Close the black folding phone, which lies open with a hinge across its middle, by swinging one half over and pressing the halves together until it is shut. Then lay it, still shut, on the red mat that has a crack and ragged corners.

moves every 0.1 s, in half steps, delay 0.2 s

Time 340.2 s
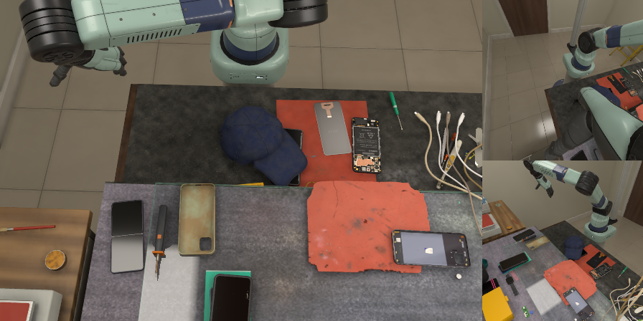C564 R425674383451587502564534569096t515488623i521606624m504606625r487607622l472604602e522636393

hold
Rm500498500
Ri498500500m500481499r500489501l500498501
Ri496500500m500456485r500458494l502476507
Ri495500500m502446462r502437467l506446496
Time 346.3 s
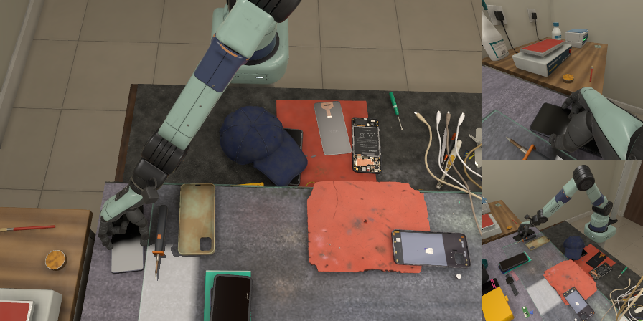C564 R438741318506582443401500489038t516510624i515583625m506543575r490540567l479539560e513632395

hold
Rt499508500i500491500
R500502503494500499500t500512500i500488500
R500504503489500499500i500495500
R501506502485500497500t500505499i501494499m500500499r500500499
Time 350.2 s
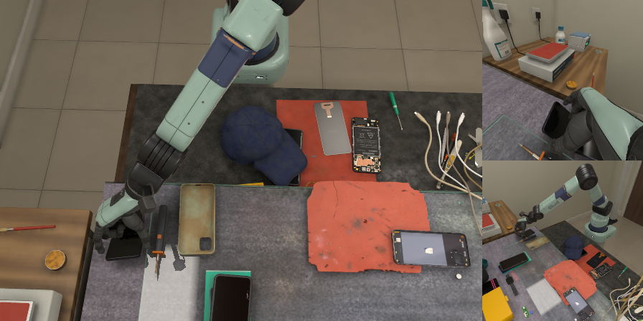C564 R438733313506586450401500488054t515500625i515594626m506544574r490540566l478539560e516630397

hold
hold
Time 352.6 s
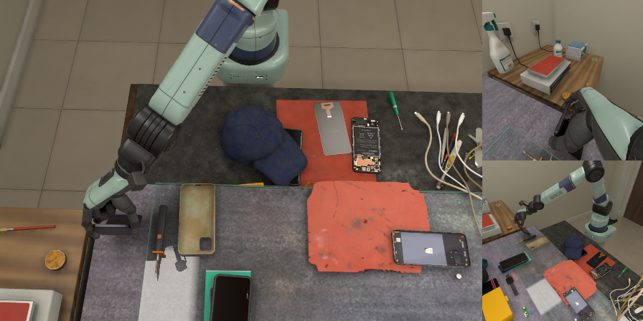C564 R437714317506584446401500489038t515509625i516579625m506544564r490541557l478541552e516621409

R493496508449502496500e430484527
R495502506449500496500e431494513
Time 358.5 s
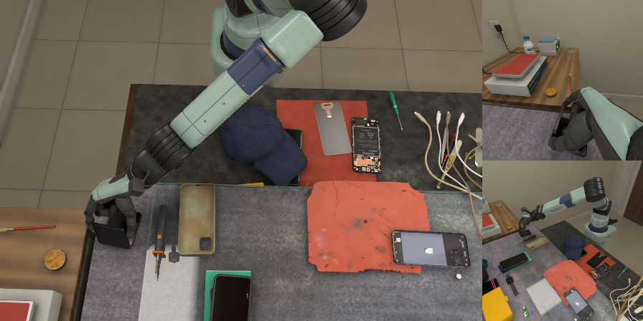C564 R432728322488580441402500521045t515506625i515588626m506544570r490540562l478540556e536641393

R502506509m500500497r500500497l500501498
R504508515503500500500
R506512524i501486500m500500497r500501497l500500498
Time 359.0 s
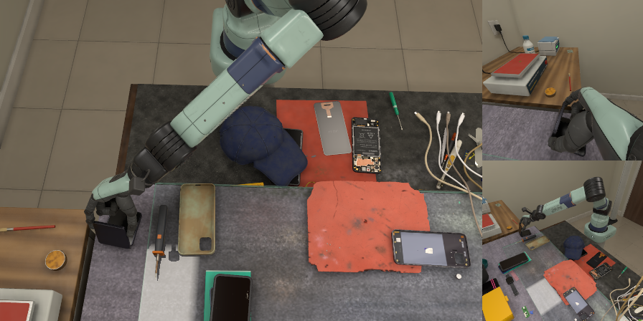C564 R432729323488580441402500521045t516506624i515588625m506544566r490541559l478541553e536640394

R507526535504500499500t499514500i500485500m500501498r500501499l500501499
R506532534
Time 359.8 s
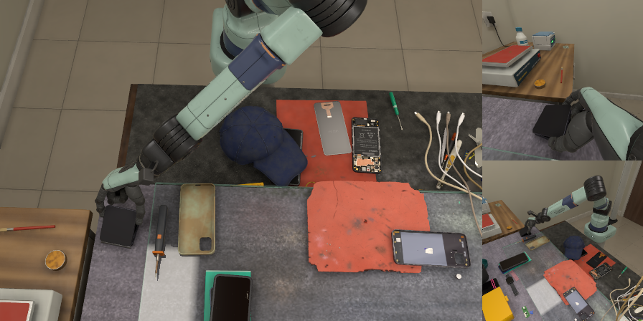C564 R434737332488581443402500520045t515506625i515588625m506545563r490542556l478542551e536640394

R500516503
R500512503
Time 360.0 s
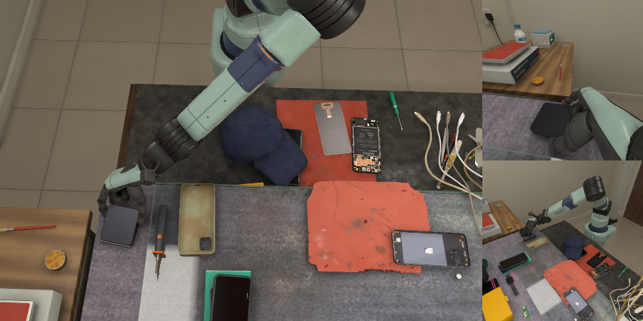C564 R435739333488582443402500520045t515506625i515588625m506545563r490542556l478542551e535640393

hold
hold
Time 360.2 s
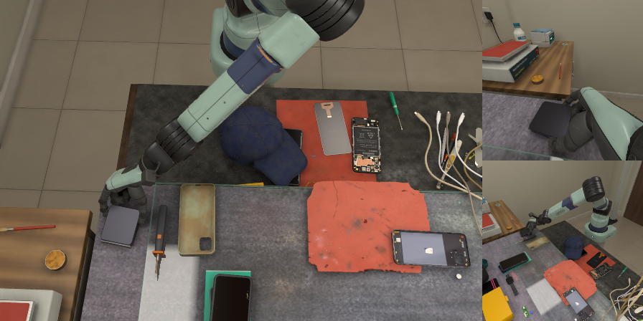C564 R435741333488582443402500520045t515506625i515588625m506545563r490542556l478542551e535641393

R500504500
hold
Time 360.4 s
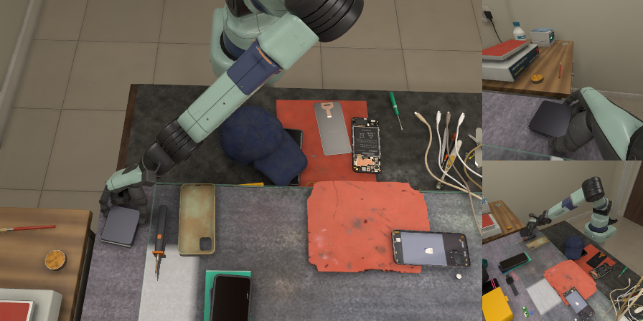C564 R435742333488582443402500520045t515506625i515588625m506545563r490542556l478542551e534641393

hold
hold
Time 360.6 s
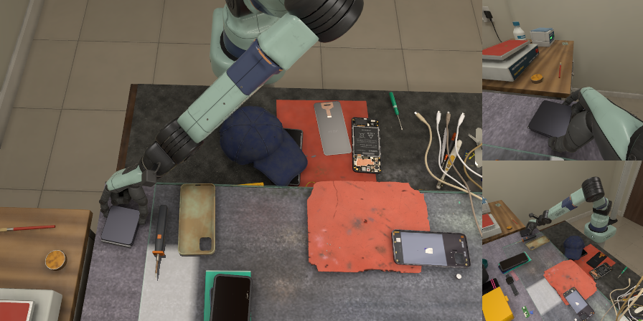C564 R435742333488582443402500520045t515506625i515588625m506545563r490542556l478542551e534641392

Rt500511500i500489500r500501500
Rt500504500i500496500
Rt500499500i500501500r500499500
Rt500497500i500503500r500499500
Rt500496500i500504500
hold
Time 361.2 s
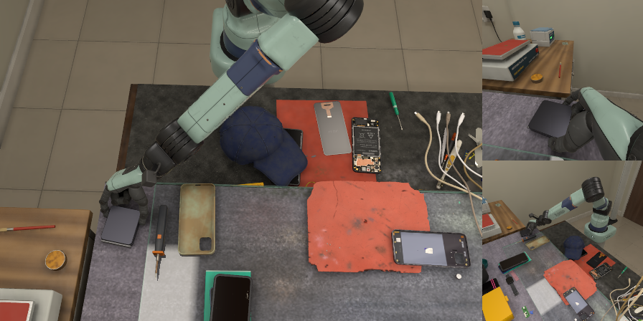C564 R435742333489582444402500520048t516504625i515590625m506545563r491542556l478542551e534641392

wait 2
R499500498503500500500t499499500
R498496491509500498500
R498492484516500498500t499499500
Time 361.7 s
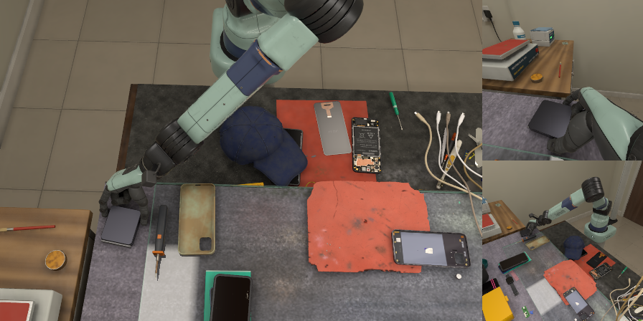C564 R435742333489582444402500520052t516502625i515593625m506545563r491542556l478542551e534641392

R496490478522500496500
R496492478522502496500m500499505r500498502l500500502
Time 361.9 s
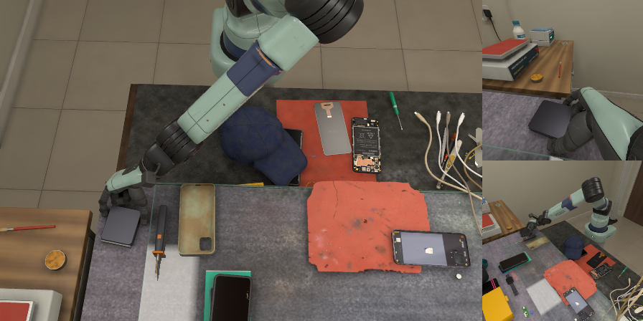C564 R434742333489583445402500521053t515501625i515593625m506545563r491542556l478542551e535642392

R497494482518502497500m500498507r500499506l501498505
Rm500498507l500499503
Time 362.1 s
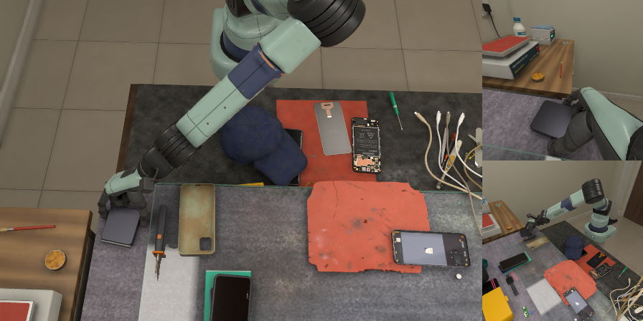C564 R434741332489586449402500520053t515500625i515593625m506545563r491542556l478542551e536643391

Rm500500506r500500503l500498504
Rm500501504r500500502l500498503
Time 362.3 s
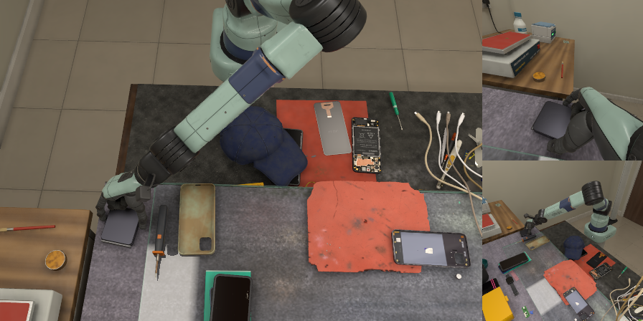C564 R434741330490588454402500521053t515500625i515593625m506543567r491540559l478541554e537645390

Rm500501503r500500502
Rl501500502
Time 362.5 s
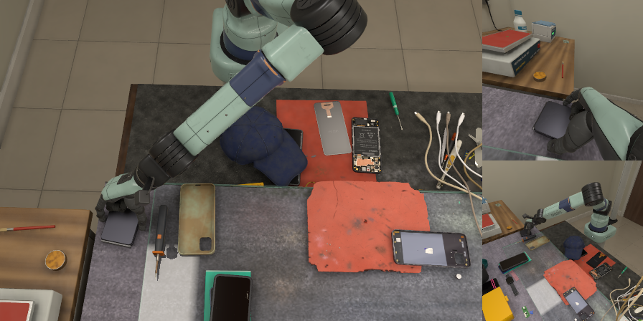C564 R434741330490589456402500521052t515500625i515593625m506543571r491541562l478540556e537646390

Rr499500502
R500502500r499500502
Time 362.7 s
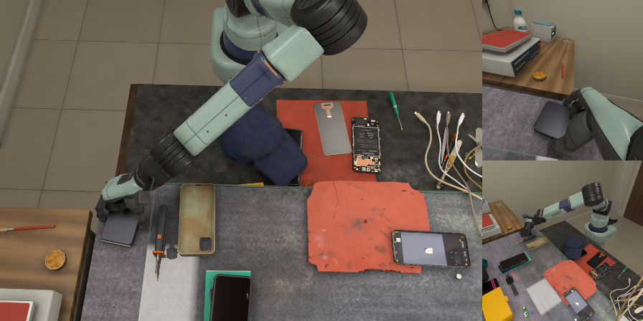C564 R434741330490589456402500521053t515500625i515593625m506544574r491540564l479539559e537646390

Rr500500502l500500501
hold
R500502500
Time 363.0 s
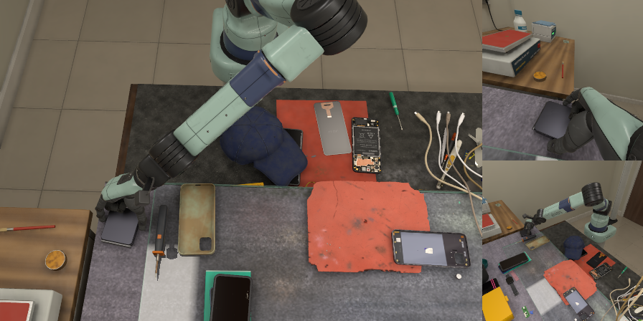C564 R434741330490589456402500521053t515500625i515593625m506544574r490540565l479539559e537646390

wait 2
Rt500511500i500488500
hold
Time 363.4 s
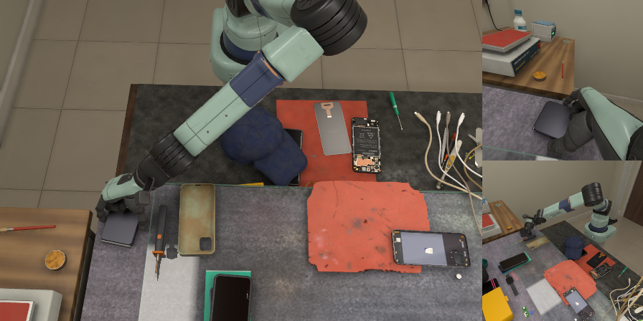C564 R434741330490589456402500521053t515500625i515593625m506544574r490540566l479539560e537646390

Rt500510500i500495500
Rt500503500i500496500
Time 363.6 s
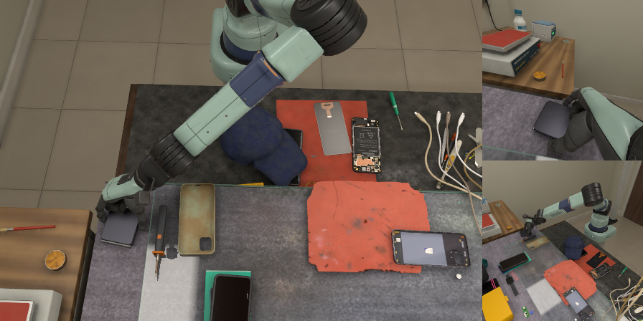C564 R434741330490589456402500521049t515503625i515590625m506544574r490540566l479539560e537646390

Rt501511500i501488500m500500498r500500497l500500498
Rt501518499i501479499m500500497l501500497
Rt501520499i501479499m500500497r500500497
R500502500t501521498i502478498m500500497r500500497l501501497
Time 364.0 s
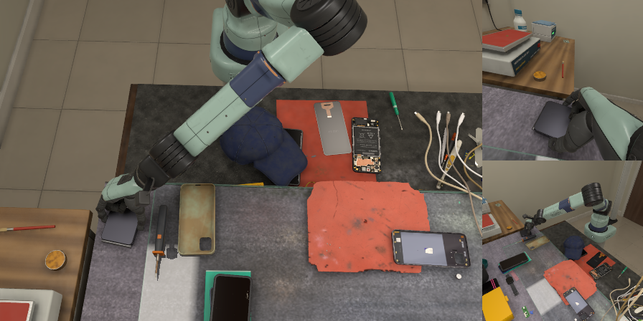C564 R434741330490589456402500521046t515505625i515588625m506544573r490540565l479539559e537646390

Rm500500497
Rt501521499m500500497r500500497l500500498
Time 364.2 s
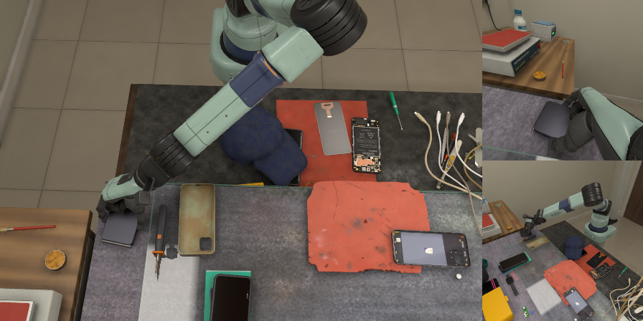C564 R434741330490589456402500521045t515505625i515587625m506544571r490540563l479539557e537646390

Rm500500497r500500497l500500498
R500496500
R500488500m500500497r500501497l500501498
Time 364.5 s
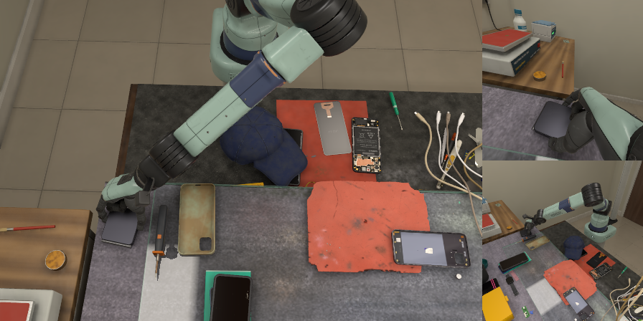C564 R434741330490589456402500521045t515505624i515586625m506544568r490540561l479540555e537646389

R500476500
R507456499
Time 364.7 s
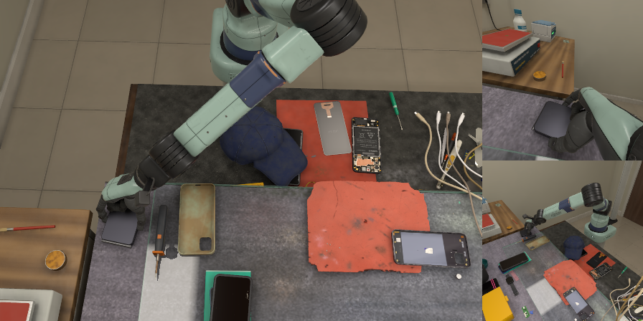C564 R434741330490589456402500521045t515505624i515586625m506544567r491540559l479540554e537646389

R520432500m500501498r499501499l500501499
R547418502499496498500
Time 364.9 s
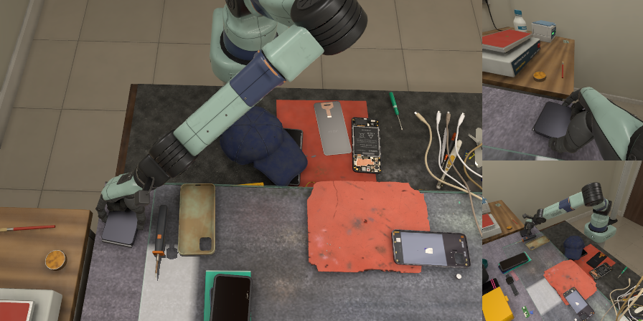C564 R434740330490589456402500521045t514505624i515586625m506544565r491541557l479541552e537646390

R581420503500492500500e558454572
R612432504500488500500t502522499i501479498r500501499l500500499e575458584
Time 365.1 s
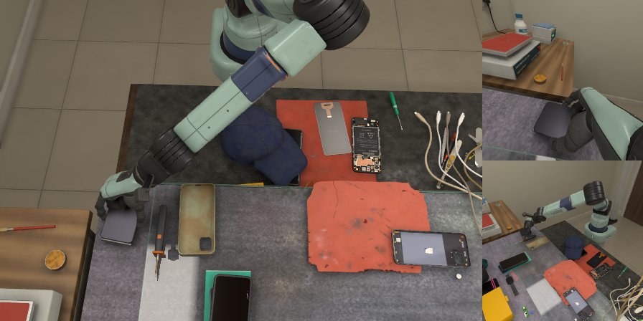C564 R435736330490589456402500521045t514505624i515586625m506544564r490541557l479541552e539644392

R632450504500484500500e584470589
R642466507500482500500e585480591
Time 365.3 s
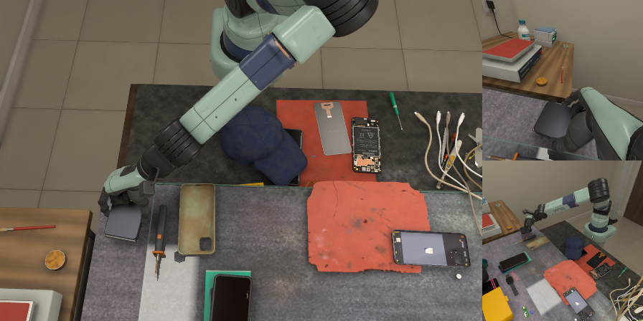C564 R440729330491589456402500520045t514505624i515586625m506545563r490542556l478542552e542640397

R646476506500480500500
R649484506500480500500
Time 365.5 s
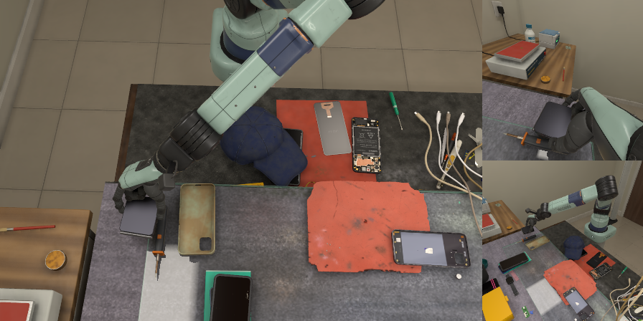C564 R450724330493589456401500516045t514505625i515586625m506545563r490542556l478542551e549637404

R649488506500480500500
R648490505500480500500
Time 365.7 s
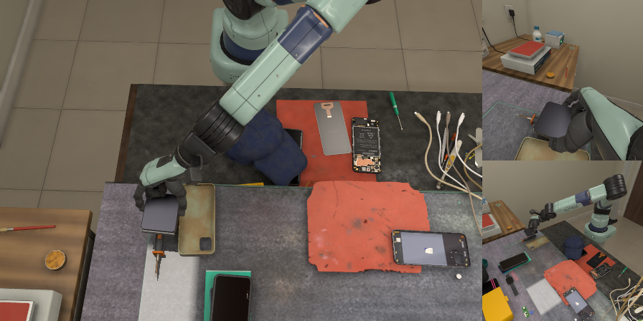C564 R461722331495589455401500511045t514505625i515586625m506545563r490543556l478542551e556636411

R649492506500480500500
R648494505500480500500
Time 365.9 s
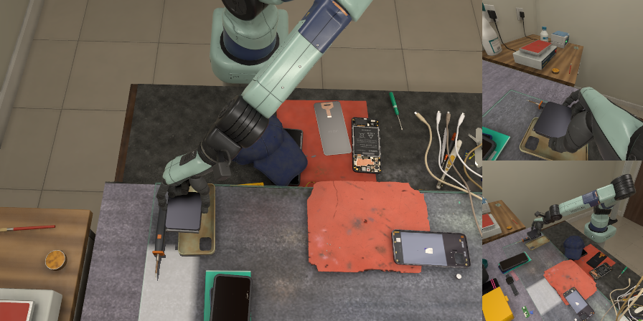C564 R473721331497589455400500505045t514505625i515586625m506545563r490543556l478542551e562636419

R649496506500480500500
R648498505502480499500
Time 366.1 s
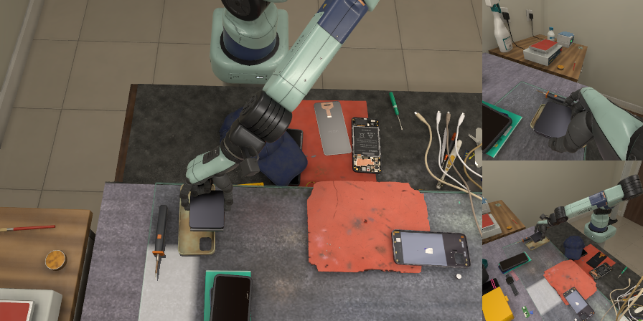C564 R485720332500589455400500500045t514505625i515586625m506545563r490543556l478542551e568636426

R650500505500480497500
R650500505500480497500
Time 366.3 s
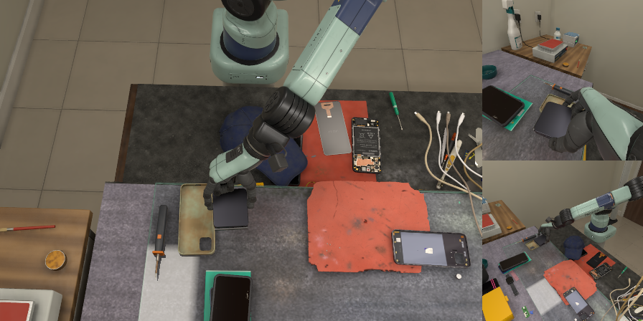C564 R497720333502589455400499494045t514505625i515586625m506545563r490543556l478542551e572637433

R650502505500480500500
R649504506500480500500
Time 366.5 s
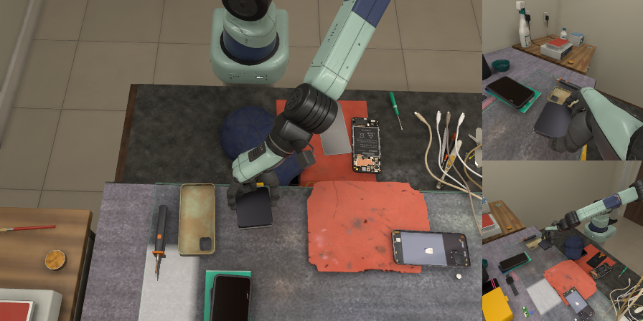C564 R509720333505589455401500489045t514505625i515586625m506545563r490543556l478542551e576639440

R648508505500480500500
R648512505500478500500
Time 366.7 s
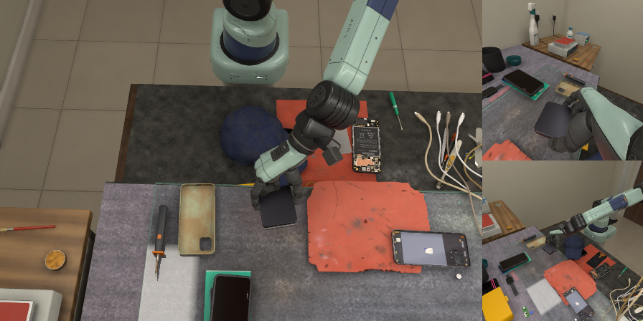C564 R521720334508589455401500483045t514505625i515586625m506545563r490543556l478542551e579640446

R648518505500478500500
R643532505500482500500
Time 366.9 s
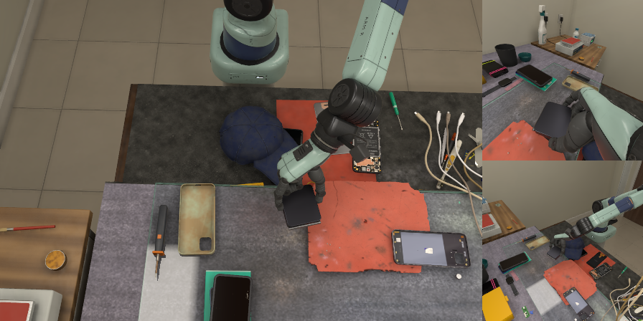C564 R533721334510589456402500478045t514505625i515586625m506545563r490543556l478542551e582643451

R636550506500488500500
R610564505
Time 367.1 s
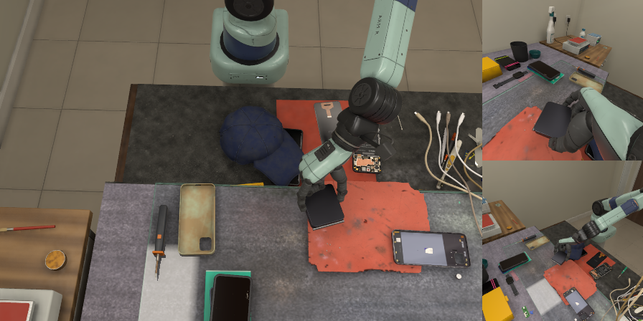C564 R545722334512589456404500472045t514505625i515586625m506545563r490543556l478542551e584645455

R576566504500496497500
R538554501
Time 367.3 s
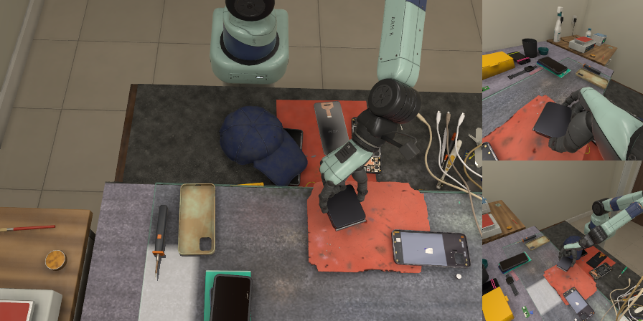C564 R556725335514589457405500468045t514505625i515586625m506545563r490543556l478542551e587649458

R516532501
hold
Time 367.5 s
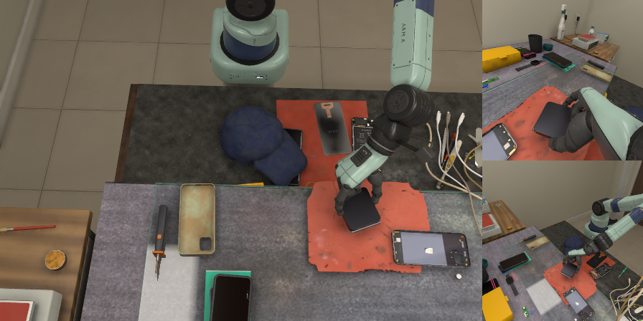C564 R564731335514589457405499468045t514505625i515586625m506545563r490543556l478542551e590654459

R501502502500500500500
hold
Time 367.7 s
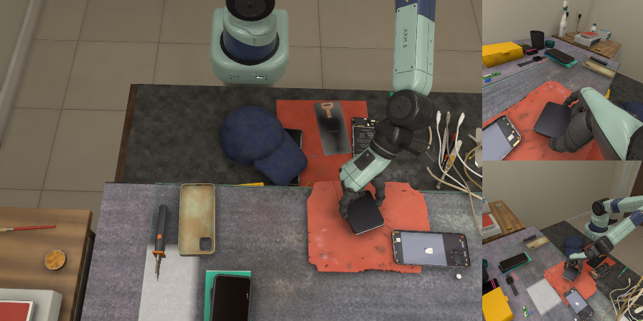C564 R566734335515589457406500467045t514505625i515586625m506545563r490543556l478542551e591656458

hold
R500500500
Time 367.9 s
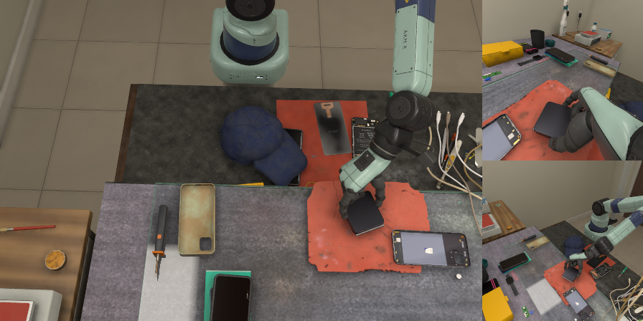C564 R566735336515589457406501467045t514505625i515586625m506545563r490543556l478542551e591656458

R500504500
R500510500
R500512500
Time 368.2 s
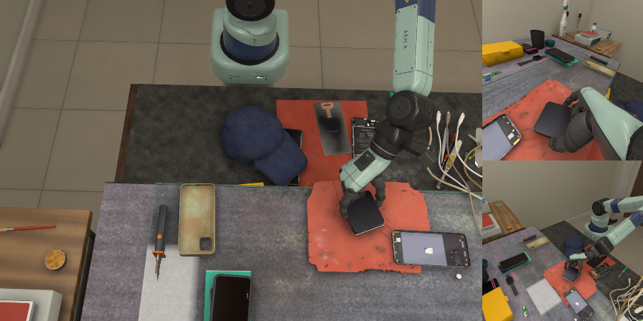C564 R566735336515589457406500467045t514505625i515586625m506545563r490543556l478542551e591656458

R497514500
R497514500
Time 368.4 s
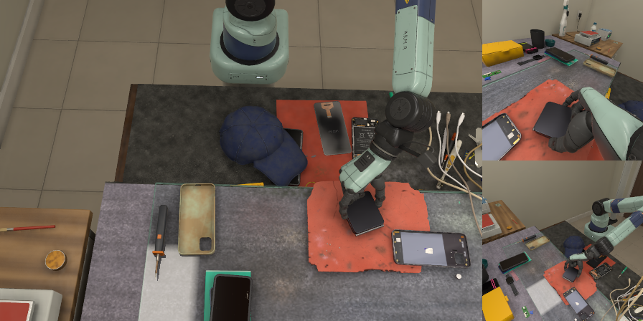C564 R566736336515589457406500467045t514505625i515586625m506545563r490543556l478542551e591656458

R498514501
R500514500
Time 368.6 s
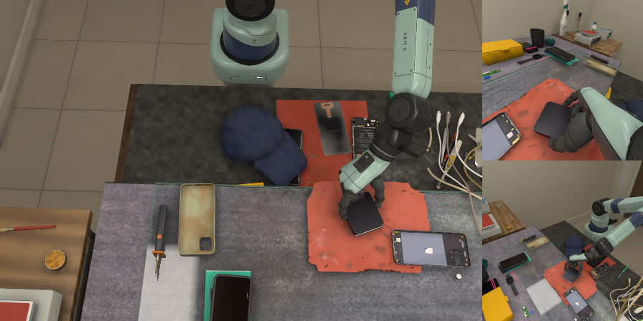C564 R566737336515589457406500467045t514505625i515586625m506545563r490543556l478542551e591657458

R500514500
R500516500
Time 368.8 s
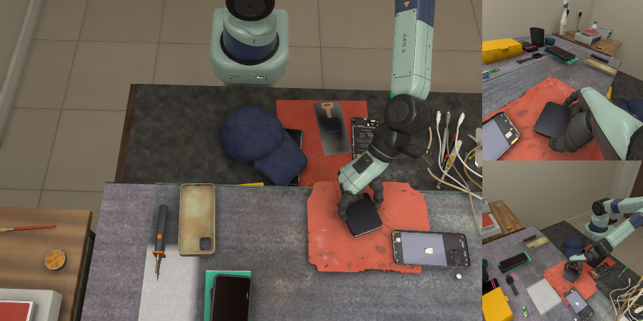C564 R566738336515589457406500467045t514505625i515586625m506545563r490543556l478542551e591657458

R500516500
R501498502
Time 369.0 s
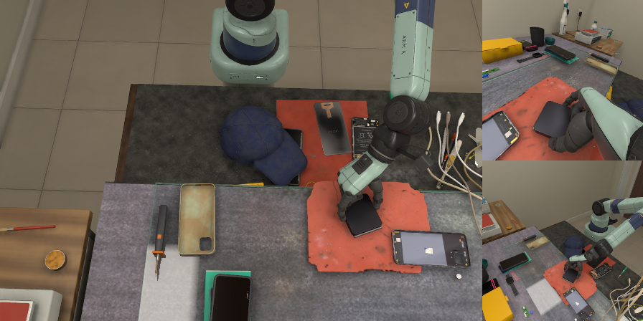C564 R566739335515589457406500467045t515505625i515586625m506545563r490543556l478542551e592658457

hold
hold
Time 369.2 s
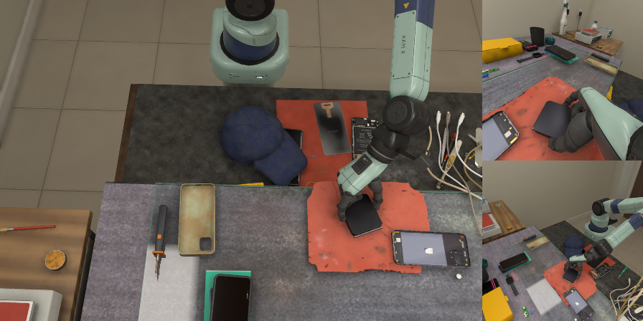C564 R566739335516589457406500467045t515505625i515586625m506545563r490543556l478542551e592658457

hold
hold
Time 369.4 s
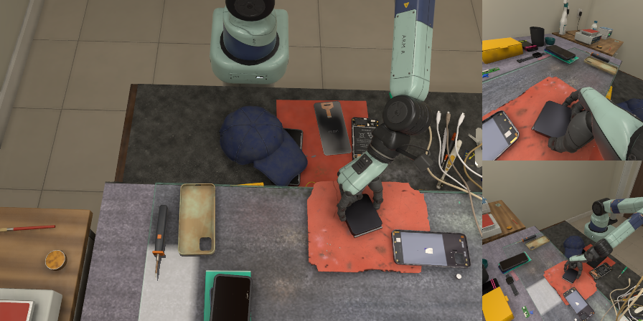C564 R566739336515589457406500467045t515505625i515586625m506545563r490543556l478542551e592658457

hold
Rt501511500i501490500
Rt501500500i501500500
Rt500498500i500502500
Rt500496500i500504500
Rt500492500i500509500m500499503r500499502l500499501
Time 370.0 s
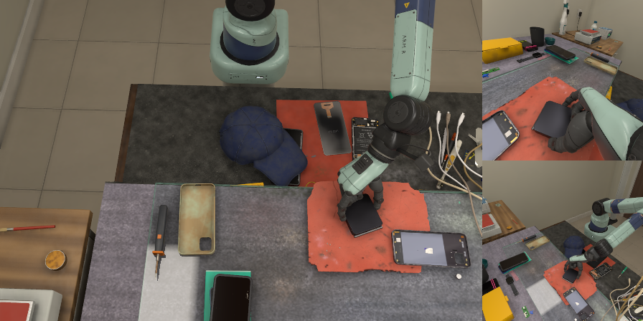C564 R566739336515589457406500467048t515504624i515588625m506545563r490543556l478542551e592658458

Ri500508500m500499506r500498506l501497503
Rt500498500i500504500m500500506r500499505l501498505
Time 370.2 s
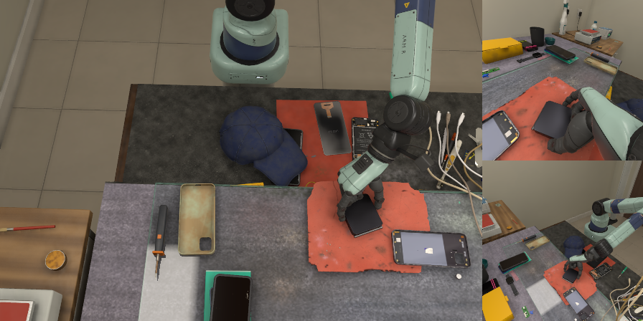C564 R566739336515589457406500467051t515501625i515590625m506545563r490543556l478542551e592658458

Rm500500506r500499503
R500494500m500500505r500500502l500500502
